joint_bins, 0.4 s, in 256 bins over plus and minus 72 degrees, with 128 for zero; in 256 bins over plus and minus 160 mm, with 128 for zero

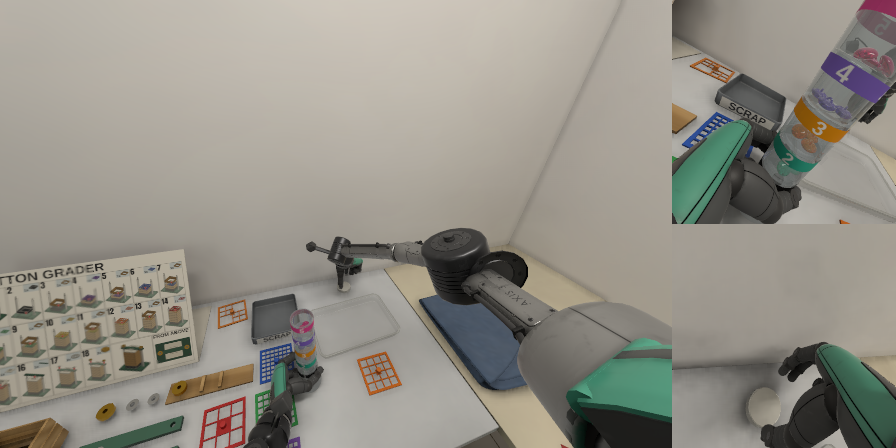R joints 81 27 -111 49 58 -55 89, 657 -314 51, 0 0 -100, 70 -71 0, 62, tips 15 9 124, 24 85 125, 6 85 125, -10 40 66, -21 39 60. L joints 16 22 -66 95 -47 -32 151, 416 -115 45, 30 -86 -40, -94 -33 0, 25, tips 15 -24 123, 24 -61 124, 6 -66 124, -11 -44 56, -22 -42 51. Torso joints 333. Base. Camera 105 -36 617, 80 -35 -48, -39 -92 2

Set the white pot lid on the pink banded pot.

125 124 129 121 128 130 127 164 128 128 128 128 128 128 128 128 128 128 128 128 128 128 128 128 128 128 128 128 128 128 26 128 128 128 128 128 128 128 128 128 128 128 128 128 128 128 128 128 128 128
